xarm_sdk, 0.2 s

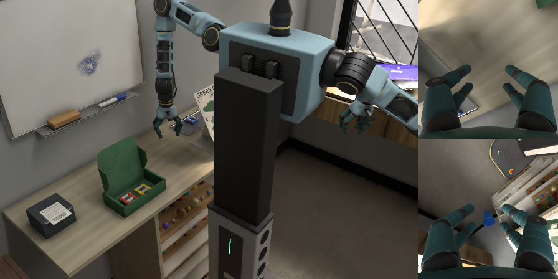R 412 -165 1051, 0 21 -98, -72 68 15, 45, tips 19 -31 131, 19 31 131, -19 30 131, -19 -31 131. L 31 475 973, 0 0 -100, -80 61 0, 56, tips 19 36 131, 19 -36 131, -19 -36 131, -19 36 131. Base. Camera -970 -547 1865, 65 52 -55, 62 -78 0
right.set_servo_cartesian([411.6, -164.9, 1051.3, 171.6, 8.5, -134.6])
right.set_gripper_position(346)
right.move_thumb(18.6, -30.9, 130.9)
right.move_index(18.6, 30.8, 131.0)
right.move_middle(-18.6, 30.2, 131.4)
right.move_ring(-18.6, -30.7, 130.8)
left.set_servo_cartesian([31.1, 474.9, 972.6, 179.9, -0.2, -127.3])
left.set_gripper_position(426)
left.move_thumb(18.6, 35.9, 130.5)
left.move_index(18.6, -36.3, 130.7)
left.move_middle(-18.6, -36.1, 130.9)
left.move_ring(-18.6, 36.3, 131.0)
base.move(0.0, 0.0, 0.0)

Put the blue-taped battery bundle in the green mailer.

right.set_servo_cartesian([411.9, -165.0, 1051.3, 171.5, 8.5, -134.6])
right.set_gripper_position(344)
right.move_thumb(18.5, -30.9, 131.1)
right.move_index(18.6, 31.0, 131.0)
right.move_ring(-18.6, -30.8, 130.8)
left.set_servo_cartesian([62.6, 514.0, 976.9, 180.0, -0.3, -137.9])
left.set_gripper_position(430)
left.move_thumb(18.6, 36.1, 130.5)
left.move_index(18.6, -36.2, 130.9)
left.move_middle(-18.6, -36.4, 130.9)
left.move_ring(-18.6, 36.8, 131.0)
